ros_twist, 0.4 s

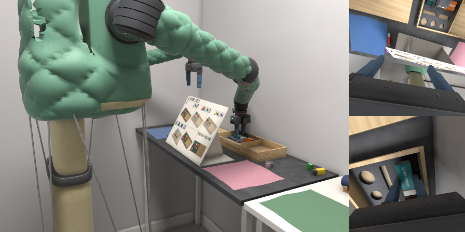R 854 262 36, 0 1 -100, 100 1 0, 33. L 603 362 336, 0 0 -100, 0 -100 0, 110. Base. Camera -241 -1148 537, 42 88 -21, 90 -43 -1

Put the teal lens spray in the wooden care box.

right_twist: {linear: {x: 0.001, y: 0.001, z: 0.000}, angular: {x: 0.00, y: 0.00, z: 0.00}}
right_gripper: {position: 0.043}
left_twist: {linear: {x: 0.000, y: 0.000, z: 0.000}, angular: {x: 0.00, y: 0.00, z: 0.00}}
left_gripper: {position: 0.110}
cmd_vel: {linear: {x: 0.000, y: 0.000}, angular: {z: 0.000}}
